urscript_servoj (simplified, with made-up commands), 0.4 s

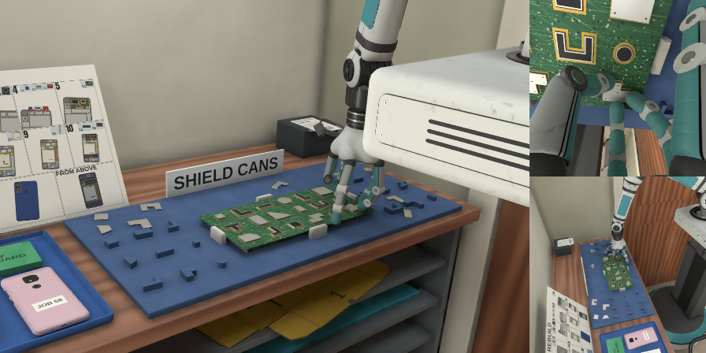R joints 28 55 107 -1 18 116, 475 -225 41, 0 0 -100, -80 -60 0, 21, tips 0 -19 146, 97 -32 142, 11 14 146, -12 15 145, -90 -29 144. Torso joints 887. Base. Camera -129 623 474, 66 -66 -36, -69 -72 5
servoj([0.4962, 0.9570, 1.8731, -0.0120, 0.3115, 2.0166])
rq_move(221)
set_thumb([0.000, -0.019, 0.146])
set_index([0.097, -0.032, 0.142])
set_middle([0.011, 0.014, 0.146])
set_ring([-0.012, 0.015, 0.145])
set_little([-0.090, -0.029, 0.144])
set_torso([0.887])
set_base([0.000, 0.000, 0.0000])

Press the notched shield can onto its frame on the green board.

servoj([0.5066, 0.9253, 1.8679, -0.0074, 0.3503, 1.9480])
rq_move(200)
set_thumb([0.000, -0.024, 0.147])
set_index([0.112, -0.036, 0.129])
set_middle([0.015, 0.021, 0.147])
set_ring([-0.015, 0.020, 0.146])
set_little([-0.113, -0.037, 0.130])
set_base([0.000, 0.000, 0.0001])
